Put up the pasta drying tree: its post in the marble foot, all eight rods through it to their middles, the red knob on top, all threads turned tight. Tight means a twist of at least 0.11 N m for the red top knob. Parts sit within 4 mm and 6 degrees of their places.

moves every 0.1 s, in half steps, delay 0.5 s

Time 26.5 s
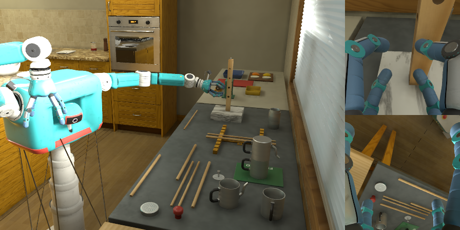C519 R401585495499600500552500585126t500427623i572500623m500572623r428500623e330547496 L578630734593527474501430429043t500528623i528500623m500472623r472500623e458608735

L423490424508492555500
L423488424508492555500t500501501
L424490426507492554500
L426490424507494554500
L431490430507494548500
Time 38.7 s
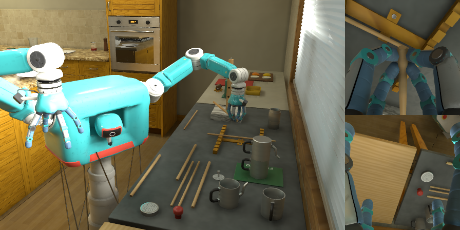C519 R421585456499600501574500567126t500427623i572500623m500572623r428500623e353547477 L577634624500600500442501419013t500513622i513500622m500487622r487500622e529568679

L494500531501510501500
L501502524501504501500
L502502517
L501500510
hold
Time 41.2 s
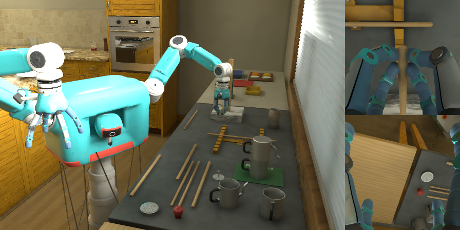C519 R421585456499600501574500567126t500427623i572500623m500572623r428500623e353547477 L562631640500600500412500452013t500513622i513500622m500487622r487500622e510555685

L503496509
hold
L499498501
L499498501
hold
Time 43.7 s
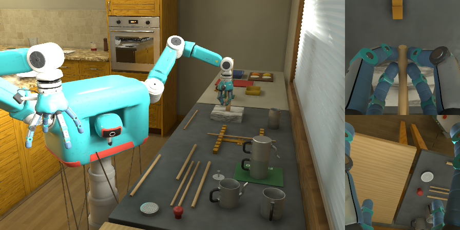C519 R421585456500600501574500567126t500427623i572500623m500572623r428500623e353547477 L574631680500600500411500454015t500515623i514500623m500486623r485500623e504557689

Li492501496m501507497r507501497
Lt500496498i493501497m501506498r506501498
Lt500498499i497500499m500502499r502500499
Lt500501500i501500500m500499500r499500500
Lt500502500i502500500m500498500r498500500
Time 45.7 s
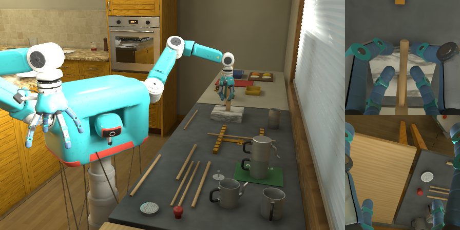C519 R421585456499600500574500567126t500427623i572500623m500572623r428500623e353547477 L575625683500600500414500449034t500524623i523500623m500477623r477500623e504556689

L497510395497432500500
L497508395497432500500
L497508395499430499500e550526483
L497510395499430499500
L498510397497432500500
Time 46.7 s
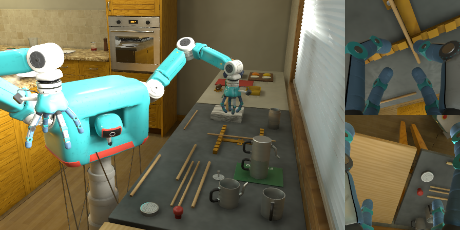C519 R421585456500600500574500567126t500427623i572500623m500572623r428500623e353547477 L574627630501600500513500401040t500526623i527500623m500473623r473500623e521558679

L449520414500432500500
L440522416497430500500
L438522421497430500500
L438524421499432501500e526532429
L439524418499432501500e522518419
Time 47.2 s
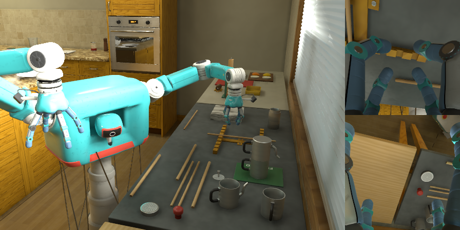C519 R421585456500600500574500567126t500427623i572500623m500572623r428500623e353547477 L570631603501600500570499429040t500526623i527500623m500473623r473500623e542585670

L440522419499432501500
L443526425497436500500e512520423
L447530432497442500500e506512425
L459530448499454501500e502516441
L470530462499466501500e500520462
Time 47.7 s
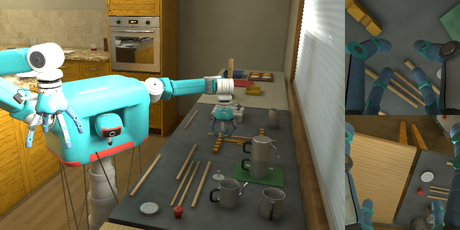C519 R421585456499600500574500567126t500427623i572500623m500572623r428500623e353547477 L555638579502600500599498485040t500526623i527500623m500473623r473500623e552599650

L484528480500480500500
L493520493499492499500
L497510500
hold
hold
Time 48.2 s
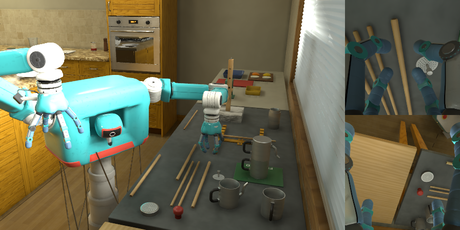C519 R421585456500600501574500567126t500427623i572500623m500572623r428500623e353547477 L540646559502600501592498540040t500526623i527500623m500473623r473500623e555603629

hold
hold
hold
L499496501
hold
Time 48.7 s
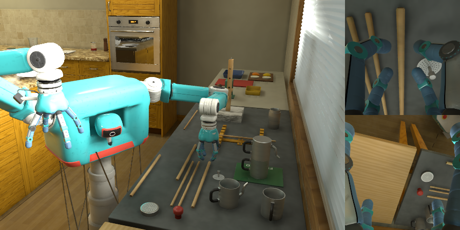C519 R421585456499600501574500567126t500427623i572500623m500572623r428500623e353547477 L538651557502600500588498548040t500526623i527500623m500473623r473500623e555606626

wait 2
L499508501501500501500
L499520501
L499532501500500503500
L497536503500500503500
L498536504501500501500
L499532501
L500522500
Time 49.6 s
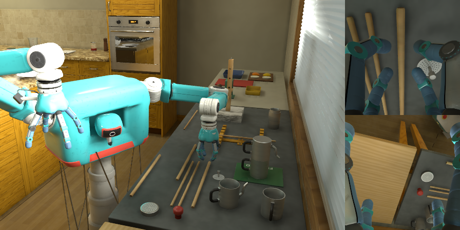C519 R421585456499600501574500567126t500427623i572500623m500572623r428500623e353547477 L538651557502600500588498548040t500526623i527500623m500473623r473500623e555607626

L500512500
L499504501
hold
hold
Lt500495500i495500500m500504500r504500500
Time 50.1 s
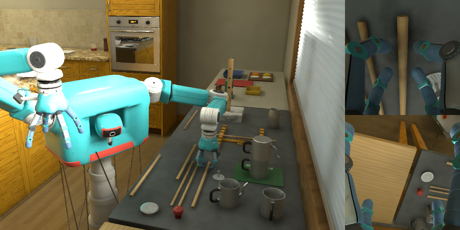C519 R421585456499600501574500567126t500427623i572500623m500572623r428500623e353547477 L538661557500600501588500548040t500526623i527500623m500473623r473500623e554612627

Lm500505500r505500500
Lt500494500i494500500m500505500r505500500
Lt500494500i494500500m500505500r505500500
Lt500495500i494500500m500505500r505500500
Lt500495500i494500500m500505500r505500500
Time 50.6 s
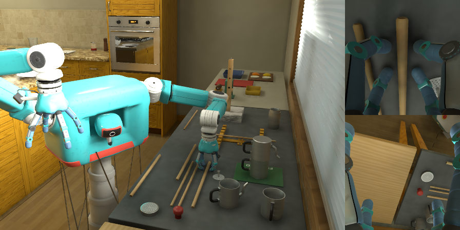C519 R421585456499600501574500567126t500427623i572500623m500572623r428500623e353547477 L538663557500600501588500548040t500526623i527500623m500473623r473500623e554612627

Lt500495500i494500500m500506500r506500500
Lt500495500i494500500m500506500r506500500
Lt500498500i494500500m500506500r506500500
L500502500t500500499i499500499m500501499r506500499
Lt500492496i489500495m500510495r509500495
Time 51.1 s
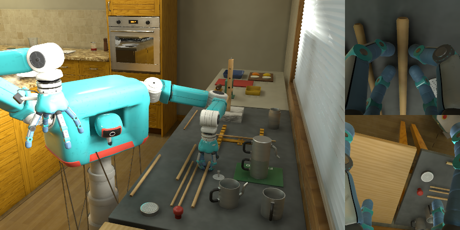C519 R421585456500600501574500567126t500427623i572500623m500572623r428500623e353547477 L538663557500600501588500548026t500518623i521500624m500479623r479500623e554612627

Lt500482490i476500485m500523485r522500486
Lt500475484i465500474m500534475r532500475
Lt500475482i465500472m500535472r533500473
Lt500476483i466500473m500534474r531500475
Li467500475m500532475
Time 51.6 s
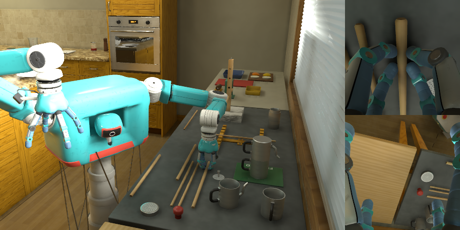C519 R421585456500600500574500567126t500427623i572500623m500572623r428500623e353547477 L538663557500600501588500548018t500515624i517500625m500484624r485500624e554612627

hold
hold
L500490500
L499476501
L499460501
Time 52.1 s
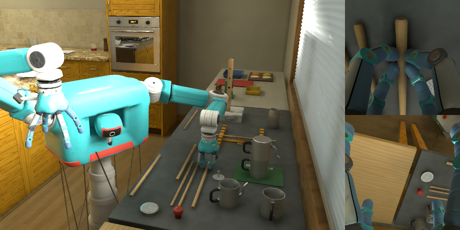C519 R421585456500600501574500567126t500427623i572500623m500572623r428500623e353547477 L538663557500600501588500548011t500511622i513500622m500487622r488500622e554612627

L499452501
L500450503
L500454500
L499466501
L499476501
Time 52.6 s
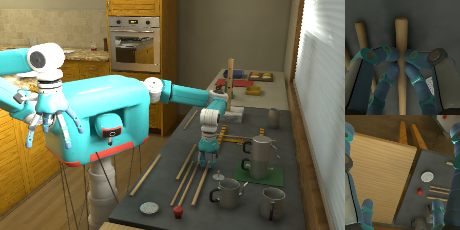C519 R421585456499600501574500567126t500427623i572500623m500572623r428500623e353547477 L538661557500600501588499548011t500511622i513500622m500487622r488500622e554611627

hold
hold
hold
hold
R499496501 L499496501
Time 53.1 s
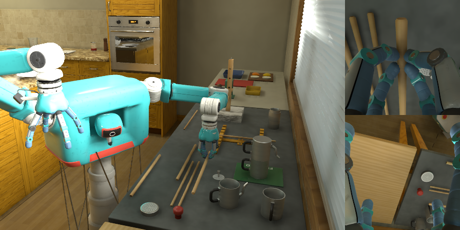C519 R421585456499600501574500567126t500427623i572500623m500572623r428500623e353547477 L538650557500600501588499548011t500511622i513500622m500487622r488500622e555606626

R499490501e500502494 L499488501e500492500
R499476501e499498487 L500476500e499480501
R497464503e499488487 L500464500e499470501
R497454503e500480489 L499454501e497462500
R499444501e503476489 L499446501e497456500
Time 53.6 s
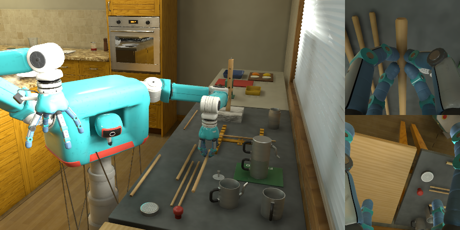C519 R421585456499600501574500567126t500427623i572500623m500572623r428500623e353547477 L538649557500600501588499548011t500511622i513500622m500487622r488500622e555605626

R499446501e505472490 L499446501e497454500
R499456501e502470493 L499454501e499460501
R499460501e500470494 L499458501e499462501
R499458501e500470494 L499458501e499460501
R500458500e502470493 L499460501e499460501
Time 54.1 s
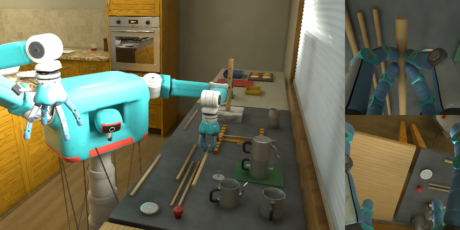C519 R421578457500600501574500567126t500427623i572500623m500572623r428500623e354544475 L538641557500600501588499548011t500511622i513500622m500487622r488500622e555599626

R500456500e503468494 L499458501e499460501
R499456501e503470494 L500456500e499460501
R500458503e502472493 L499458501e499462501
R499458501e502472493 L499458501e499460501
R499460501e502474493 L499460501e499462501
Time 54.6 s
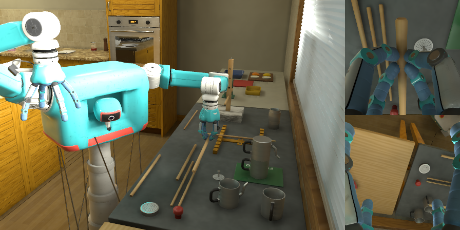C519 R421565457500600501574500567126t500427623i572500623m500572623r428500623e354536473 L538628557500600501588499548011t500511622i513500622m500487622r488500622e554587626

R499466501e502478490 L499466501e499466501
R499478501e500488489 L499478501e499478501
Re502500493
hold
hold
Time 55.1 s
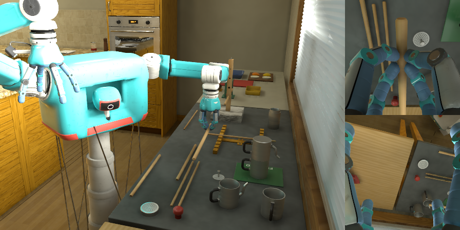C519 R421554456499600501574500568126t500427623i572500623m500572623r428500623e355527471 L538617557500600501588500548011t500511622i513500622m500487622r488500622e554576626

hold
hold
B500500502
B500500510
B499500524
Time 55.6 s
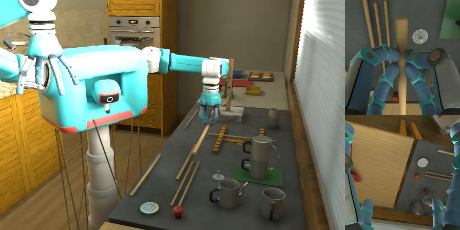C519 R421550456499600501574500568126t500427623i572500623m500572623r428500623e356525469 L538613557500600501588499548011t500511622i513500622m500487622r488500622e554571626

R500498503 L500498503 B499500539
L500498506 B499502549
R503498500 B498503558
R504498499 L501498501 B498504567
B498506573
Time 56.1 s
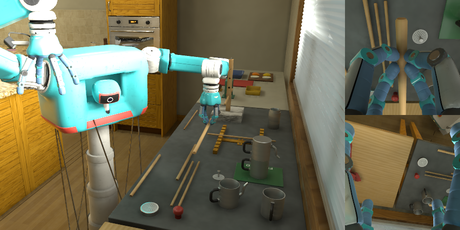C519 R422550456499600501573500568126t500427623i572500623m500572623r428500623e357525468 L538613558500600501587499548011t500511622i513500622m500487622r488500622e553571627

B498509573
B498511573
B498513569
B497516560
B496518549
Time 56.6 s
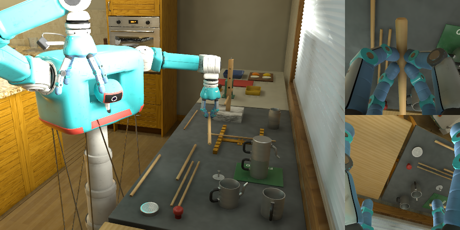C519 R446550459499600501559500581126t500427623i572500623m500572623r428500623e379525458 L540613581500600501577499564011t500511622i513500622m500487622r488500622e542571652

L499496499 B496520539
B496522531
B496524519
R496498501
R492496500 L496496498
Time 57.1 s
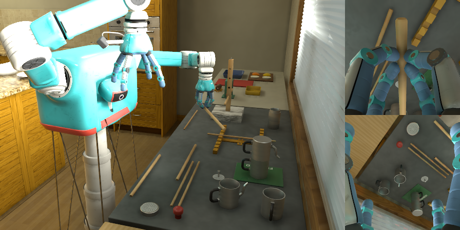C519 R479550469499600500535500594126t500427623i572500623m500572623r428500623e415525450 L537613612499600501557500582011t500511622i513500622m500487622r488500622e520571681

hold
hold
hold
hold
hold
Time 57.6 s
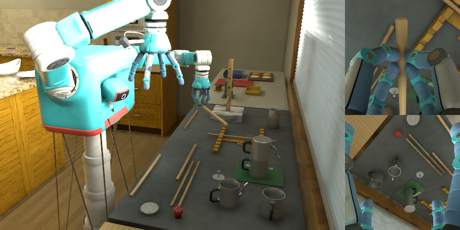C519 R488550474499600500527500596126t500427623i572500623m500572623r428500623e426525450 L534613621499600501550500587011t500511622i513500622m500487622r488500622e511571688

hold
hold
hold
L495498518500496500500 B500500500
L488500539500490500500
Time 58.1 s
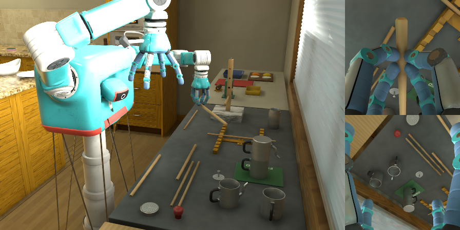C519 R489550474499600500527500596126t500427623i572500623m500572623r428500623e426525450 L534613621499600501549499587011t500511622i513500622m500487622r488500622e510571688

L481502565500486500500
L477502580500482500500
L475504593500478500500i467501474m501532476r531501474
R497498500 L473504600499478501500
L473504603501478501500
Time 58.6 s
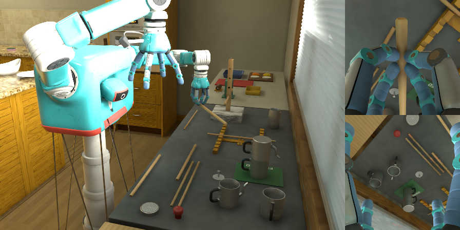C519 R488550474499600500527500596126t500427623i572500623m500572623r428500623e426525450 L533613623499600501548499588011t500511622i513500622m500487622r488500622e509571690

L473504603501476501500
L473504603500476500500
L473504603500476500500
R497496500 L473502603501478501500
L473504603501476501500
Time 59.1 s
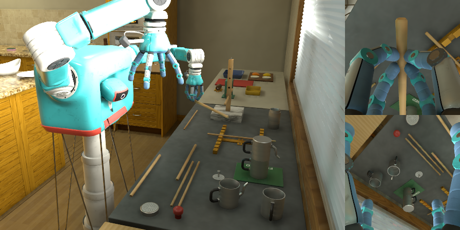C519 R488550474499600500526500596126t500427623i572500623m500572623r428500623e426525450 L527615645499600501531500595010t500511622i513500622m500487622r488500622e494565709

L475504601500476500500
L475504604500476500500
L475504604501476501500
L475504604501476501500
L475504604500476500500
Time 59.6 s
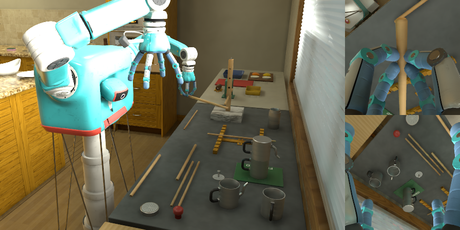C519 R488550474499600500526500596126t500427623i572500623m500572623r428500623e426525450 L520617674497600501509499600010t500511622i513500622m500487622r488500622e470546722

L473504603500478500500
L473504603501478501500e482492498
L475504604501476501500
L475504601501476499500
L478504596501478499500
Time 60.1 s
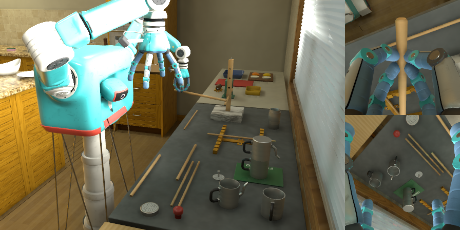C519 R488550474499600500526500596126t500427623i572500623m500572623r428500623e426525450 L513619703496600501486499599010t500511622i513500622m500487622r488500622e456526718

L489506579501482501500
R500498500 L498508559501486501500
R501498501 L510508534501490501500
L518508513500494500500
L518504502
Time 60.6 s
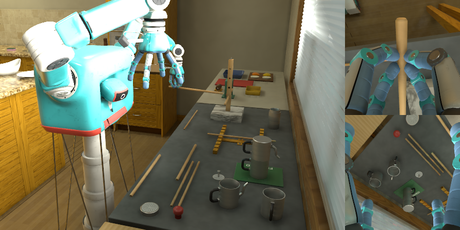C519 R488550474499600500526500596126t500427623i572500623m500572623r428500623e426525450 L506621731496600500464499593010t500511622i513500622m500487622r488500622e452523717

L514502498
hold
L501498499
hold
hold
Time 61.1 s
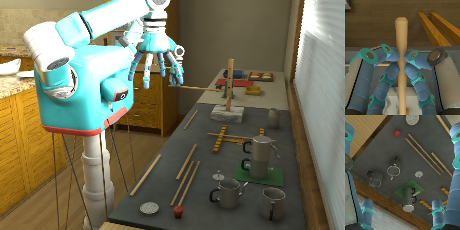C519 R488550474499600500527500596126t500427623i572500623m500572623r428500623e426525450 L507623745495600500453498588010t500511622i513500622m500487622r488500622e455529719

L500498500
L504498499
L509496497
L509496497
L509498497
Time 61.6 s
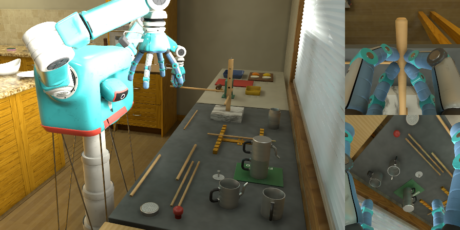C519 R488550474499600500527500596126t500427623i572500623m500572623r428500623e426525450 L509624744495600500453498588010t500511622i513500622m500487622r488500622e456530720

L509498497
L510498496
L510496496
L509496497
L509498497
